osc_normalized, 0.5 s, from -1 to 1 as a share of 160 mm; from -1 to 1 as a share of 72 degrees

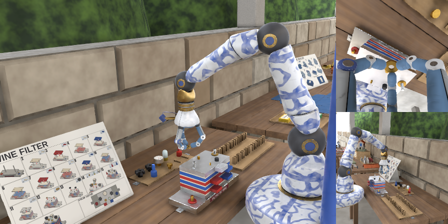R 452 106 166, 0 0 -100, 1 -100 0, 22, tips 0 -21 132, 16 9 132, -16 9 132. Base. Camera -229 998 630, 63 -73 -28, -77 -64 -5

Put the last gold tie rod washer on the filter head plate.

[-0.343, 0.289, 0.016, -0.001, -0.002, 0.000, 0.90, 0.000, 0.000, 0.000, 0.000, 0.000, 0.000, 0.000, 0.000, 0.000, 0.000, 0.000, 0.000]
